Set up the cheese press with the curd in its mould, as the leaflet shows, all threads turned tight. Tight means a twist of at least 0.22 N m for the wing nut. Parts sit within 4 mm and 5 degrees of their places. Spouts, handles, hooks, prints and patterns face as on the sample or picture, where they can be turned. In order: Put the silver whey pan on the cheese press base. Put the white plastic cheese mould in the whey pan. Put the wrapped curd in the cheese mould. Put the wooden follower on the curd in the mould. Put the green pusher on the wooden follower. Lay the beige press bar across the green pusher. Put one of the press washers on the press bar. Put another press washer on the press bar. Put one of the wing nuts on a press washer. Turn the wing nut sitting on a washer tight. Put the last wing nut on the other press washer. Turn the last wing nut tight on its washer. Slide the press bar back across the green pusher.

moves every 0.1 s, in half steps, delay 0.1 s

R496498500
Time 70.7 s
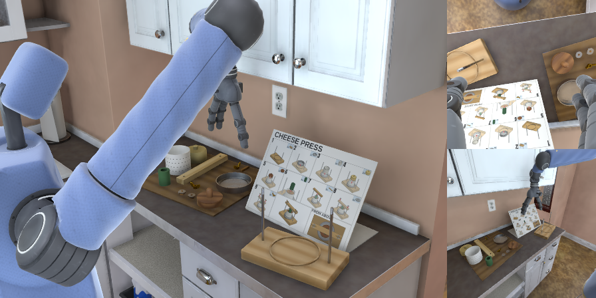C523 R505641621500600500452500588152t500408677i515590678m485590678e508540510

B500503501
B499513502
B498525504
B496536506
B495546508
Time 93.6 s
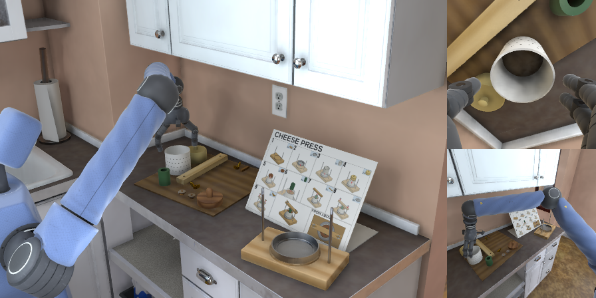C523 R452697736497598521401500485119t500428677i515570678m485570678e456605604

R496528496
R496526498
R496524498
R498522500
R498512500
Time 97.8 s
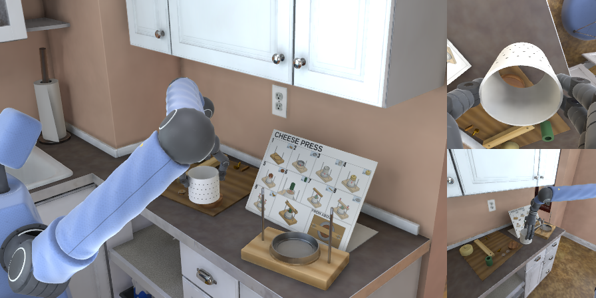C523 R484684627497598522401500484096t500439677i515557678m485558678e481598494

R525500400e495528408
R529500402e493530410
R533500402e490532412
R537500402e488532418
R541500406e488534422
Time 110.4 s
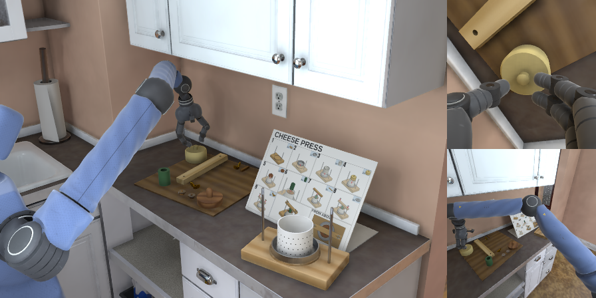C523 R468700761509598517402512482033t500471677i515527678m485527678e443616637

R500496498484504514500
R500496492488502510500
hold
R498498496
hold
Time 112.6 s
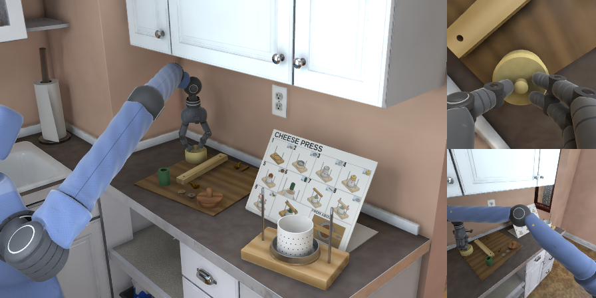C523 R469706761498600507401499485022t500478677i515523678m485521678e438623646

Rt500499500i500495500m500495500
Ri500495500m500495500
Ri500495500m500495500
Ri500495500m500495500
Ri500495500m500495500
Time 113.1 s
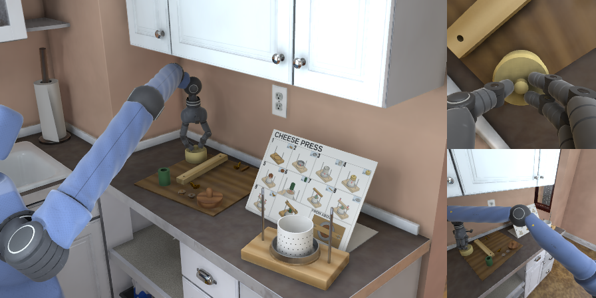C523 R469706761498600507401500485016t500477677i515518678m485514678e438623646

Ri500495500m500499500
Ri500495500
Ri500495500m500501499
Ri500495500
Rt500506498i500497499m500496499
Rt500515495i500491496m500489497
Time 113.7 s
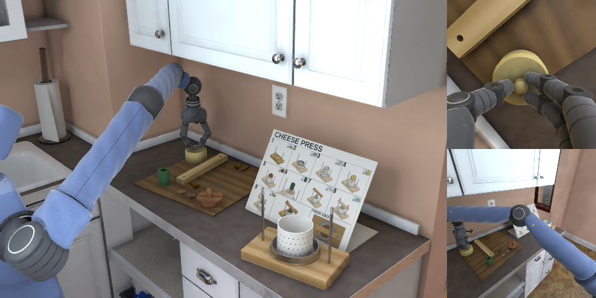C523 R468706761499600507401500485013t500477677i515512678m485513678e438623646

Rt500522491i500485493m500483494
R498496500t500523489i500483492m500482492
R498482500i500483492m500482492
R490474502t500522490
R476474506
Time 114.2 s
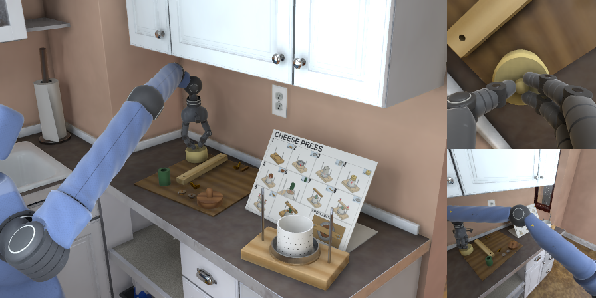C523 R468704761499600507401500484008t500481676i515511677m485511678e436623646

R456480514e468498518
R436488522e462498520
R418494526e458494518
R408498523e460496516
R404496515e468496512
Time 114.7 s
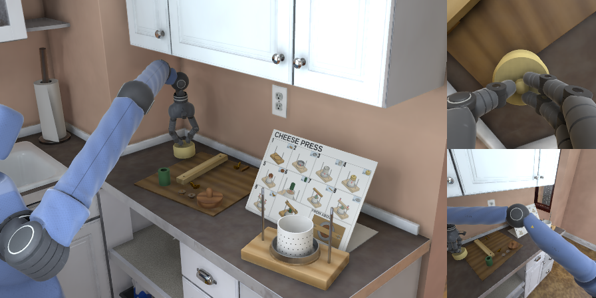C523 R450702767499600507401500484008t500481676i515511677m485511678e427619649

R406494505e480494506
R420490492e496490492
R440486474e512482480
R464478454502500500500e532472464
R484472436e546464446
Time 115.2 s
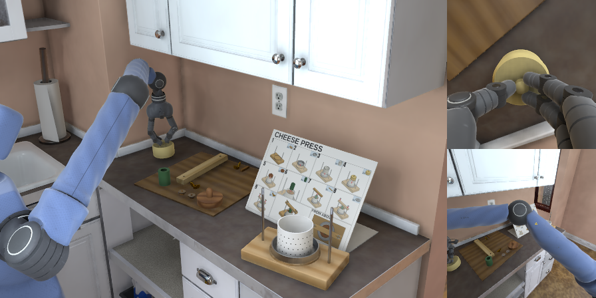C523 R431700763500600507401501485008t500481676i515511677m485511678e429612643

R500468420
R515464408e554452420
R525464402e547446410
R531464400e547454410
R533468404e548470416
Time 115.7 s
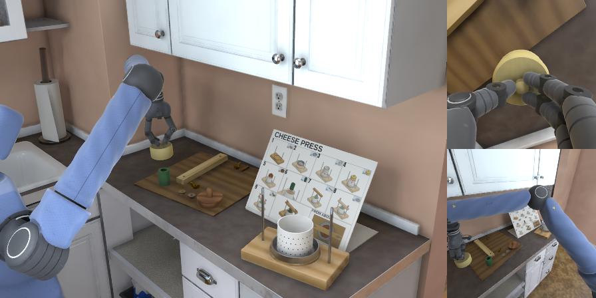C523 R435692738500600508401502484008t500481676i515511677m485511678e443598618

R537470406t500521491m500481491e548476418
R537472406498500500500e544478416
R535474406e540482418
R535476406e538486418
R535478404e538488414
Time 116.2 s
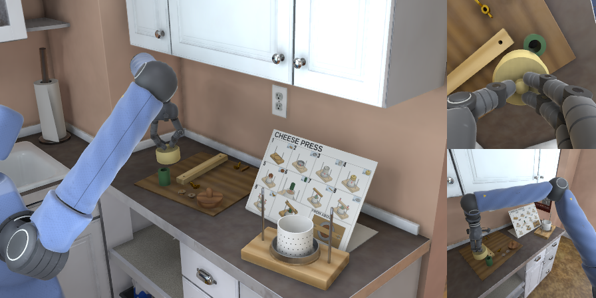C523 R446685712500600509401502484008t500481676i515511677m485511678e456592592

R535480402e534490412
R533484400e533494410
R529488402e532498412
R527492400e533502410
R523498400e529506410
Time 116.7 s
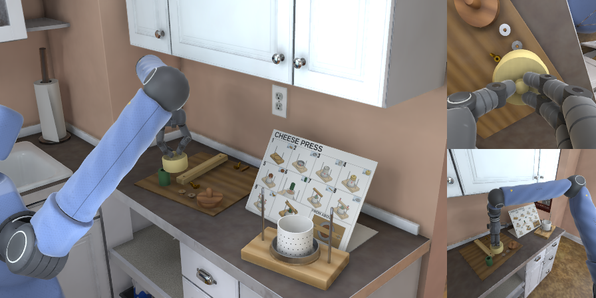C523 R455683684500600509401502485008t500481676i515511677m485511678e466590565

R521502398e527510408
R517504402496498502500e524512412
R513508408e522514420
R508510428e518514436
R502508450e512512456
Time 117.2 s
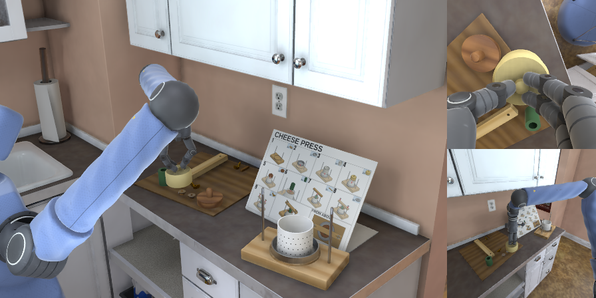C523 R460686659499600508401501484008t500481676i515511677m485511678e472594541

R498504472e508508476
Re504504492
R498496498
hold
R498494500
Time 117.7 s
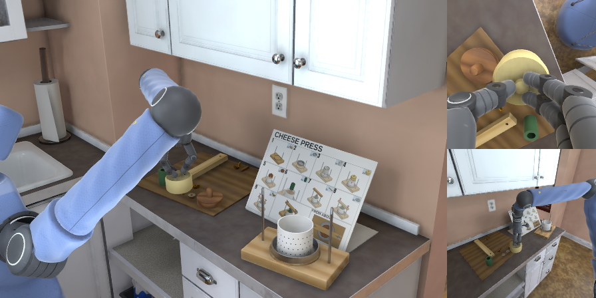C523 R460687655499600507401500484008t500481676i515511677m485511678e473594538

hold
B501500499
B506499492
B516496479
B528493464
B537491452
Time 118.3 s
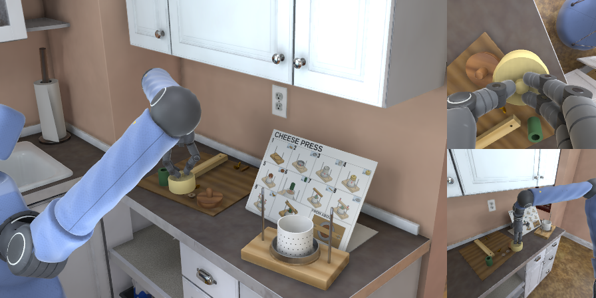C523 R467686651500600507401501488008t500481676i515511677m485511678e477594532

B543489444
B547487438
B547487438
R492492498500500500500m500480490 B545488441
B539489449
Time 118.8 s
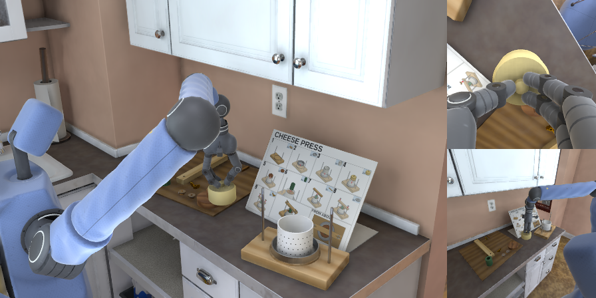C523 R505687627501600507401500511008t500480676i515511677m485511678e486594508

B531492459
R494494502 B521495473
R494494504 B509498489
hold
hold
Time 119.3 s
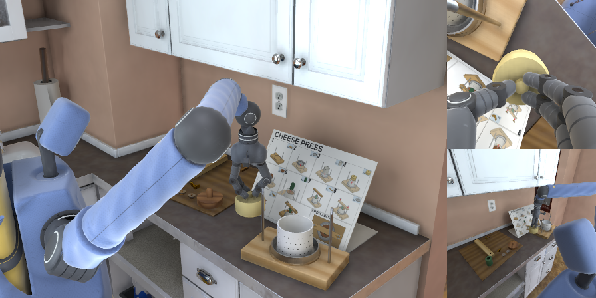C523 R520687612501600507402500521008t500480676i515511677m485511678e489594499

hold
hold
hold
hold
hold
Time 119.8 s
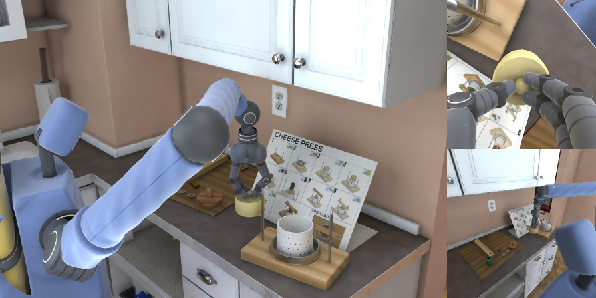C523 R520687612501600507402500521008t500480676i515511677m485511678e489594499

R508488498500498500500
R522478492500496500500
R540466484500494500500
R554458476500492498500
R562450466500488498500e484488494
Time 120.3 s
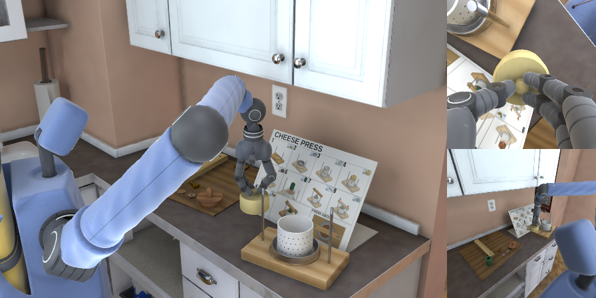C523 R527682610501600507402500518008t500480676i515511677m485511678e488593499

R564446454500486498500e480486490
R558450442500484496500e480490480
R552460430500482496500e480496472
R544476418500480498500e480500464
R534490412498480500500e484506460
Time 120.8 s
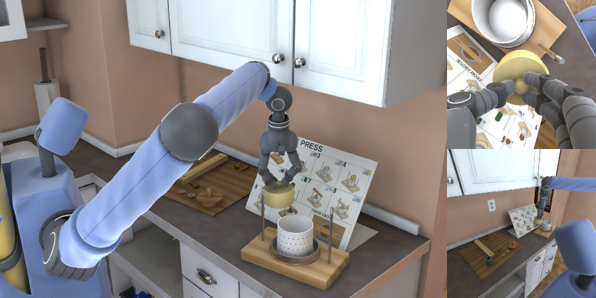C523 R544670594501600509400501502008t500480676i515511677m485511677e481591492

R526500416496480500500e488508462
R518506426496482500500e490508468
R510506444496484500500e492508476
R504502464498490500500e496506486
R500500484498496500500
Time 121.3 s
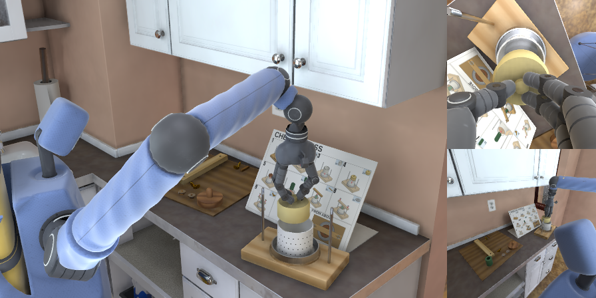C523 R551672573499600508401500485008t500480676i515511677m485511677e478593483

hold
hold
hold
R498494500
hold
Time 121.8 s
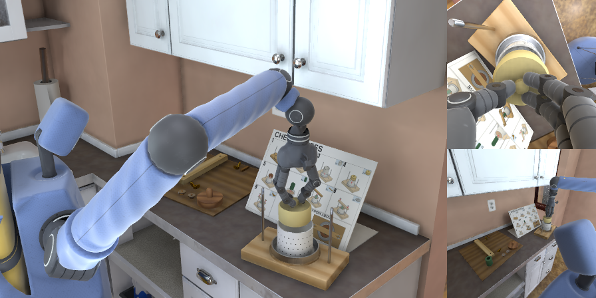C523 R551672572499600507401500484008t500480676i515511677m485511677e478593483

R498500500
R498510498t500520492i500484493m500479490
R500522498
R498530500
R496536502
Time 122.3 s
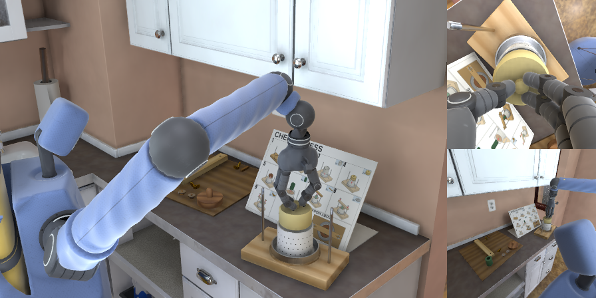C523 R551677571499600507401500484008t500480676i515511677m485510677e480596481

R496538502
R496538500e516522486
R496540500e514522486
R496538502e516522488
R496536502e516522488
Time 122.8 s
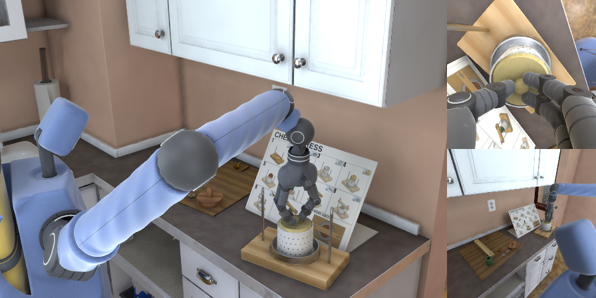C523 R551689571499600507401500484008t500480677i515511677m485510677e484601478

R498528502e514520490
R496518502e510516494
R496506500e506510496
R496498500e504506496
Re502504498
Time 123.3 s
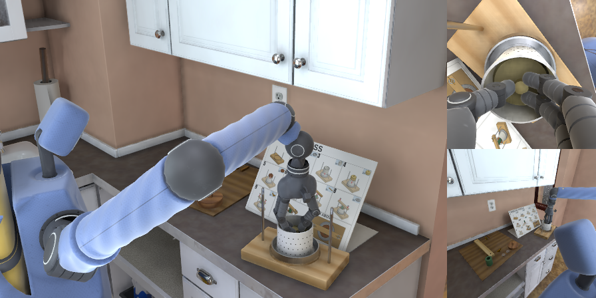C523 R551696571499600507401500484008t500480677i515511677m485510677e486604477

hold
hold
R498494502
R498496502t500516494i500488496m500485493
Rt500506498i500496499m500495498
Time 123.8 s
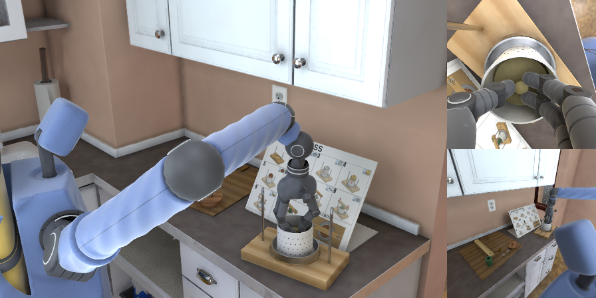C523 R551696571499600507401500484008t500480677i515511677m485510677e486604477

Rt500499500i500501500m500501500
Rt500498500i500502499m500502500
Rt500497499i500503499m500503499
Ri500503499m500502499
Rt500498500
